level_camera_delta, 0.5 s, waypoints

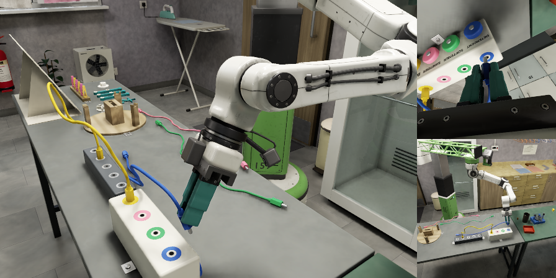R -31 338 433, -39 87 -31, 33 -18 -93, 15. Base. Camera 1300, 0 43 90, 100 0 0

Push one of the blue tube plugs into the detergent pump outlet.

R480518484503478535485 B500500500
